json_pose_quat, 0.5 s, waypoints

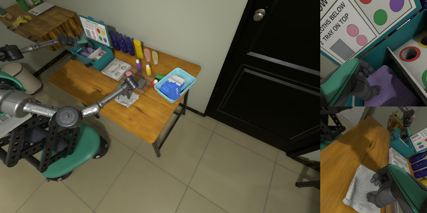R 460 -500 744, 1 0 -100, 19 98 0, 28, tips 15 26 124, 21 68 125, 4 68 126, -12 69 122, -28 70 109. L 707 47 753, 14 0 -99, -99 7 -14, 24, tips 15 -27 124, 21 -67 125, 4 -66 125, -13 -67 122, -28 -69 109. Base. Camera 98 -1014 1528, 42 30 -86, 47 -88 -7
{"right": {"position": [0.460, -0.500, 0.744], "rotation": [0.005, 0.096, 0.995, 0.001], "gripper": 0.028, "thumb": [0.015, 0.026, 0.124], "index": [0.021, 0.068, 0.125], "middle": [0.004, 0.068, 0.126], "ring": [-0.012, 0.069, 0.122], "little": [-0.028, 0.070, 0.109]}, "left": {"position": [0.707, 0.047, 0.753], "rotation": [0.051, -0.680, 0.730, -0.051], "gripper": 0.024, "thumb": [0.015, -0.027, 0.124], "index": [0.021, -0.067, 0.125], "middle": [0.004, -0.066, 0.125], "ring": [-0.013, -0.067, 0.122], "little": [-0.028, -0.069, 0.109]}, "base": [0.000, 0.000, 0.000]}

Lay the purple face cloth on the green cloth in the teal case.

{"right": {"middle": [0.004, 0.068, 0.125]}, "left": {"position": [0.715, 0.046, 0.774], "rotation": [0.081, -0.677, 0.727, -0.080], "middle": [0.004, -0.067, 0.125]}}
